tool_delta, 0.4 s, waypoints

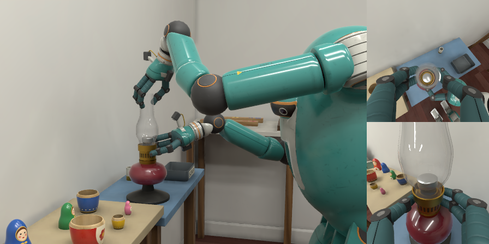R -101 290 1345, -86 32 -39, -42 -1 91, 47, tips 0 -31 145, 12 36 146, -12 30 146. L -108 135 1339, -39 84 39, 70 0 71, 34, tips 0 26 145, 12 -25 147, -12 -26 146. Base. Camera 441, 0 15 99, 100 0 0

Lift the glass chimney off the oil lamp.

R499500500500500500485t500518495i500482497m500484497 L513501480500498500485t500480493i500515495m500516495 B500500500
